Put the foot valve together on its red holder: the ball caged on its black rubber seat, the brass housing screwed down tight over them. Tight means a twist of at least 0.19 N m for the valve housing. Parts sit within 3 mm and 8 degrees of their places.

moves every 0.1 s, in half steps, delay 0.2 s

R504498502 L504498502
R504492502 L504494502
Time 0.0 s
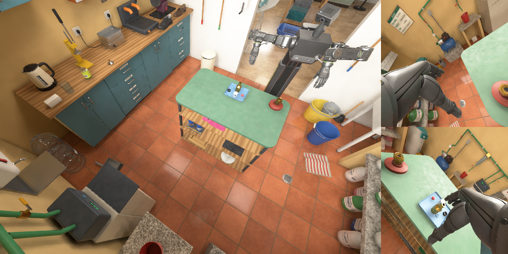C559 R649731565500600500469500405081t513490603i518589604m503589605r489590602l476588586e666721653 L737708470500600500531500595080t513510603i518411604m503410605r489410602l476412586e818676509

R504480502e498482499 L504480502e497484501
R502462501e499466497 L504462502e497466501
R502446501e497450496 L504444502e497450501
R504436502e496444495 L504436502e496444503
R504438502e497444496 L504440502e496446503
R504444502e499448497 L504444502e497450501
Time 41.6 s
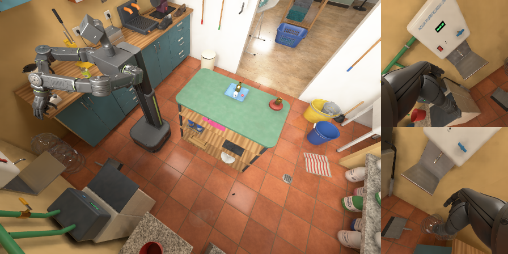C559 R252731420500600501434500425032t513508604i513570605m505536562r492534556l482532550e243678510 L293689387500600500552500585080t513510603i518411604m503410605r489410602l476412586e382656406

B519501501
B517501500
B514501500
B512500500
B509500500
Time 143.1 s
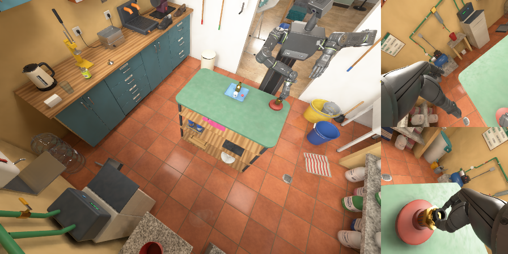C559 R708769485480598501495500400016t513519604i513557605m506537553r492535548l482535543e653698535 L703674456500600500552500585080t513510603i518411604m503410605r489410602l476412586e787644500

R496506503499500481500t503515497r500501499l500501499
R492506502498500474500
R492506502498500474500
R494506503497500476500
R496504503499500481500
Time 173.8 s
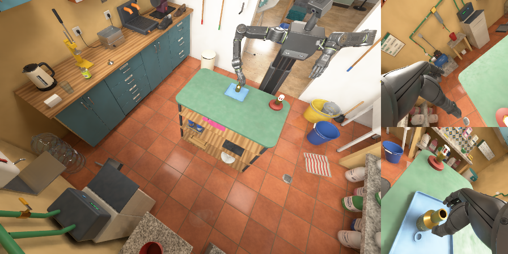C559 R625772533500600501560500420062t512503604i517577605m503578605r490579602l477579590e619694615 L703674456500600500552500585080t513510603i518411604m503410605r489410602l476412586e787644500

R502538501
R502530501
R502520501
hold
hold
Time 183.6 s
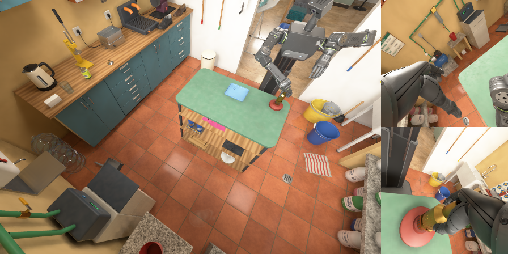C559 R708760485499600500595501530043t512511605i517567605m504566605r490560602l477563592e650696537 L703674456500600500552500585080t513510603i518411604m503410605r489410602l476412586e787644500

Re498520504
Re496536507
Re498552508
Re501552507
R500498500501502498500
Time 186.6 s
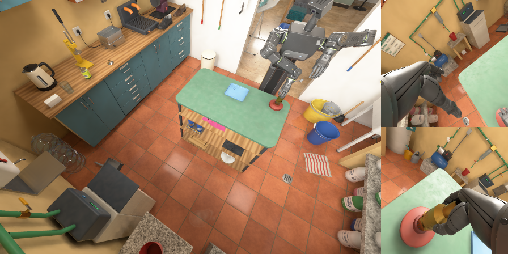C559 R707760485500600500447500415046t512509604i518569606m504568606r490561602l477563592e656686533 L703674456500600500552500585080t513510603i518411604m503410605r489410602l476412586e786644501

R501498503500410500500t500495500i500505500m500505500r500508500l500508500
R500498504500386500500t501496500i500503500r500510500l501507500
R500498504500376500500t501498500l501505500e445472548
R498498504501372498500t501500500
R501498503499378497500e485454524
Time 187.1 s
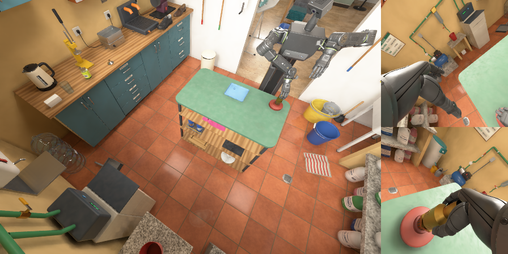C559 R708760485500600501496501400056t512505604i517573606m504573606r490571602l477572592e649682538 L703674456500600500552500585080t513510603i518411604m503410605r489410602l476412586e787644500

R502496501497398496500l500501500e507450508
R501494498497420496500l500502500e520456497
R500494496496436498500
R500494496496442498500l500501500
R503496499498428499500
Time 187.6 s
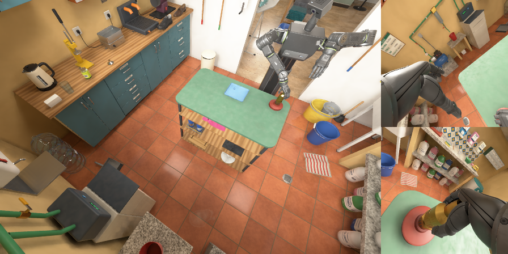C559 R707761486499600502566502425055t512505604i517573606m504573606r490573602l477575592e646673543 L703674456500600500552500585080t513510603i518411604m503410605r489410602l476412586e787644500

R500498504499408497500
R499500506499390497500e492622494
R500498504500380496500
R503498504499374497500
R505498503499372497500e578544439
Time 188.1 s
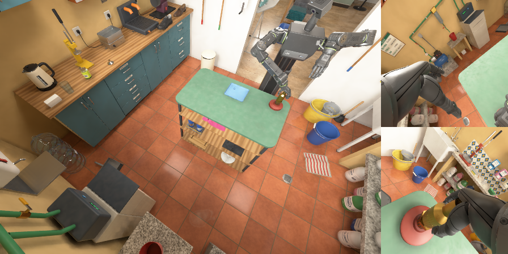C559 R707760485499600500599501484055t512505604i517573606m504573606r490573602l477575592e643693543 L703674456500600500552500585080t513510603i518411604m503410605r489410602l476412586e787644500

R505498503499398497500
R505498503501438498500
R503498504500472500500e529498479
hold
hold
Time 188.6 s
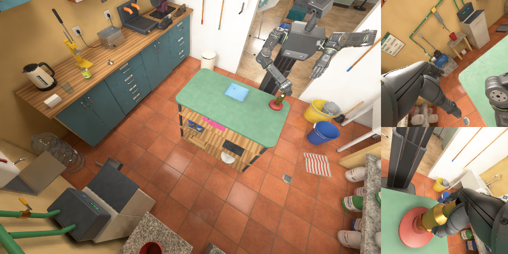C559 R708760485501600500589499545055t512505604i517573606m504573606r490573602l477575592e654699535 L704674456500600500552500585080t513510603i518411604m503410605r489410602l476412586e787643500

hold
Rt500504500i500498500m500497500r500497500l500497500
Rt500505500i500496500m500495500r500495500l500496500
Rt500505500i500496500m500495500l500496500
Rt500505500i500496500m500495500r500495500l500496500
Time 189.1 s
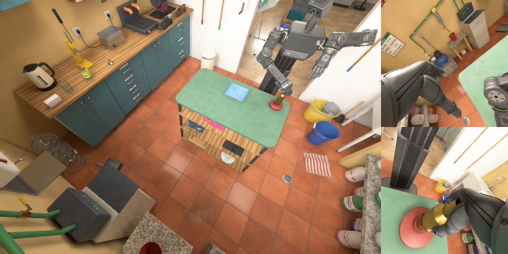C559 R707760485501600500589499547050t513508604i517571606m504570606r490571602l477572592e654698534 L703674456500600500552500585080t513510603i518411604m503410605r489410602l476412586e787643500

Rt500505500i500496500m500495500r500495500l500496500
Rt501500500i500500499m500499500r500495500l500496500
Rt501506499i500497499m500498499l500496500
Rt501513499i500494500m500497499
R499500502500510500500t501518498i500492500m500495499
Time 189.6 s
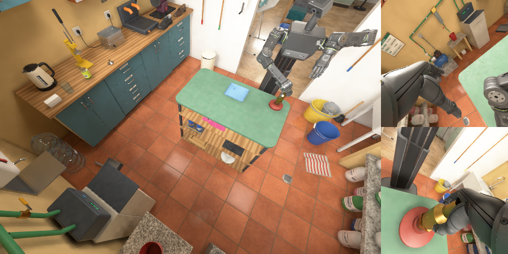C559 R708760485501600500589499546046t513510604i517568605m504567606r490563602l477566592e654698534 L703674456500600500552500585080t513510603i518411604m503410605r489410602l476412586e787643500

R499500502499546502500m500495499
R501500503499586502500t501517498i500490499m500493499r500498500l500498500e443482540
R501500503500614500500
R501498503501626498500t501517497e441446548 Le492508498
R501498503501626498500t502517497i499490499
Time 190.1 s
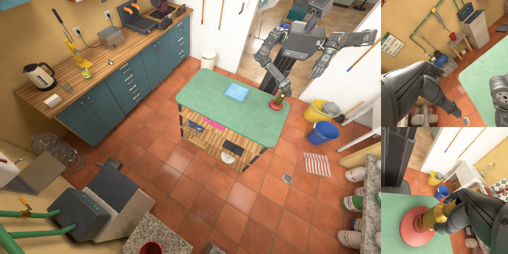C559 R707760485499600500598501519043t512512605i518568605m504567605r490562602l477563592e650697537 L703674456500600500552500585080t513510603i518411604m503410605r489410602l476412586e787643500

R504500502499620497500e507376508
R504500502499594497500
R503498504499566497500
R503500506501544498500e566408478
R503500506503534499500e522470493
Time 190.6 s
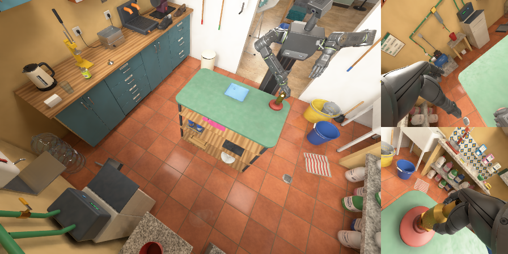C559 R707760485500600500581500441043t513511605i518567605m503566605r490561602l477562592e645678543 L703674456500600500552500585080t513510603i518411604m503410605r489410602l476412586e786644500

R503500504502532501500e483518507
R501500503500532500500e464542513
R499498502497534501500
R502498501498534499500
R502500501500556500500
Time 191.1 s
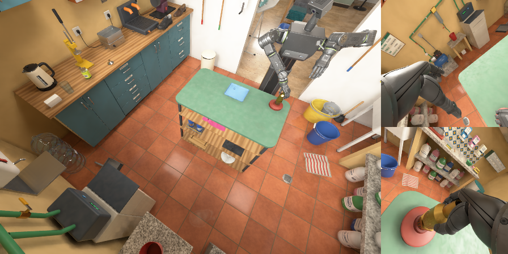C559 R707760485500600501562500422043t511512604i518568605m503567606r490561602l477562592e647672542 L703674456500600500552500585080t513510603i518411604m503410605r489410602l476412586e787644500

R502500501500586500500e486564497
R500500500499614502500
R500498500499628502500t504517497e537550461
R502498501499632502500e566524444
R502500501500630500500e593480436
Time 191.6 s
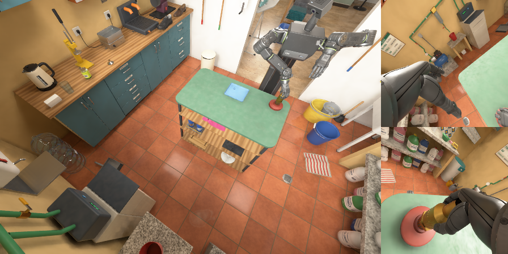C559 R707760485501600501507501400043t512512604i518568605m503567606r490561602l477562592e645683541 L703674456500600500552500585080t513510603i518411604m503410605r489410602l476412586e787644500

R502498501499602502500e590462446
R502498501498562504500
hold
hold
hold
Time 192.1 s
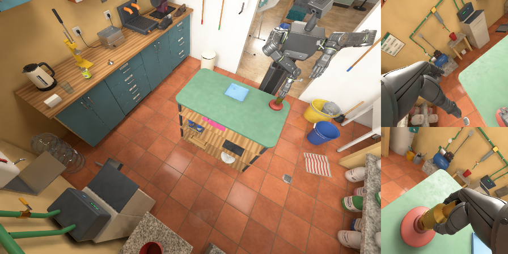C559 R707760485501600499447500415043t512511604i518567605m503567606r490561602l477562592e658680533 L704674456500600500552500585080t513510603i518411604m503410605r489410602l476412586e786644500

hold
R502498501502498501500t502512499i499494499m500496499
R502498501502494501500t500503500i500499500m500499500
R500498500500490500500t500499500i500501500m500501500r500501500l500501500
R500498500500482500500t500499500i500501500m500502500r500502500l500502500
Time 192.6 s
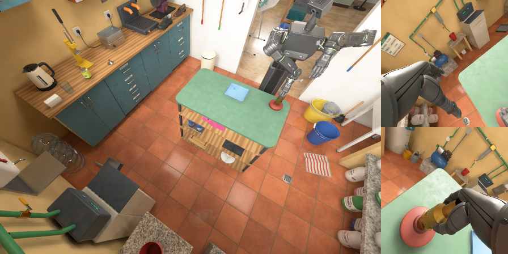C559 R707760485500600500446500416044t512511604i517568605m503567606r490561602l477562592e660679532 L703674456500600500552500585080t513510603i518411604m503410605r489410602l476412586e786644500

R502500501500450500500t500499500i500502500m500502500r500503500l500503500e469490520
R501500503500416500500t500498500i500503500m500503500r500503500l500503500
R498500504500390500500t500495500i500505500m500505500r500508500l500508500e440478545
R497498505501378498500t500496500i500503500r500510500l500510500
R497498505501372498500t500498500e450482543
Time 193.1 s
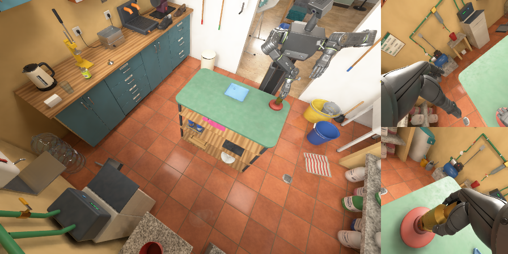C559 R708761485500600500476500403050t512507605i517571605m503570606r490565602l477566592e656678535 L704674456500600500552500585080t513510603i518411604m503410605r489410602l476412586e787644500

R500496504499376497500e464486533
R501496503497398496500t500501500e490480515
R503496499497424496500e520460497
R501496498496444498500e533456488
R502496496496454498500
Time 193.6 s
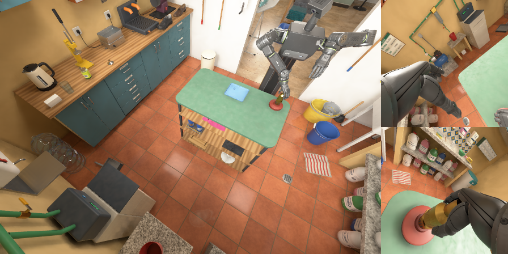C559 R707761486500600502560501420056t512505605i517573605m503573606r490574602l477575592e647672542 L703674456500600500552500585080t513510603i518411604m503410605r489410602l476412586e787644500

R502496496496456498500
R504498502498444499500
R500498504500418500500
R495498504500394500500
R497498505499378497500
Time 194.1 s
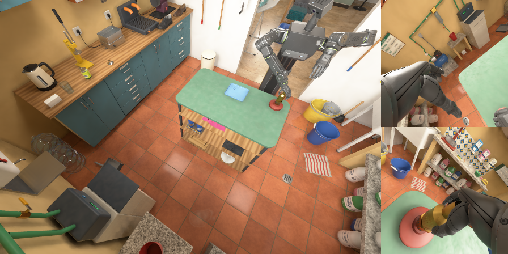C559 R708761485499600500586501449055t512505605i517573605m503573606r490574602l477575592e643682543 L703674456500600500552500585080t513510603i518411604m503410605r489410602l476412586e787644500

R501498503500372496500
R505498503500372496500e574552442
R505498503499390497500e576520443
R505498503500428500500
hold
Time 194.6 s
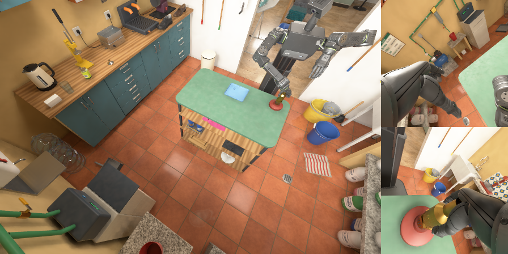C559 R707761485501600500595499532055t512505605i517573605m503573606r490574602l477575592e650699537 L703674456500600500552500585080t513510603i518411604m503410605r489410602l476412586e787644500

hold
hold
hold
Rt500502500i500498500m500498500r500498500l500498500
Rt500505500i500495500m500495500r500495500l500495500
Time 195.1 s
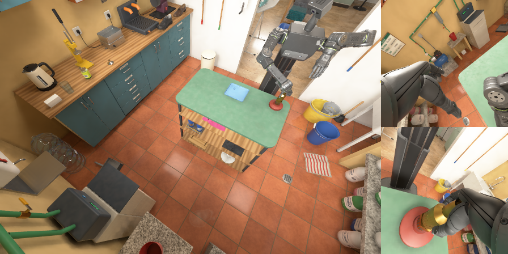C559 R707760485500600500589500546055t512505605i517573605m503573606r490574602l477575592e654698534 L703674456500600500552500585080t513510603i518411604m503410605r489410602l476412586e786644501

hold
Rt500504500i500495500m500495500r500495500l500496500
Rt500504500i501500500m500494500r500495500l500495500
Rt500499500i500501500m500494500r500495500
Rt501503500i500498500m500499499r500495500l500496500
